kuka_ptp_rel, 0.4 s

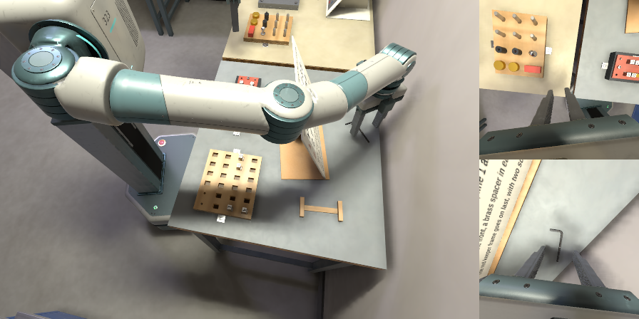R joints 82 12 -91 46 -101 80 -72, 817 -158 835, 10 -7 -99, 95 29 8, 70. L joints 77 64 -79 138 86 -94 -107, 416 299 919, 0 0 -100, 0 -100 0, 30. Torso joints 687. Base. Camera 416 -599 1540, -2 45 -89, 100 -5 -5

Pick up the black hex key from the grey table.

R: PTP_REL {A1 -1.05, A2 -1.29, A3 -0.21, A4 -2.61, A5 -0.22, A6 -1.14, A7 -1.11}
R: GRIP(36.5)
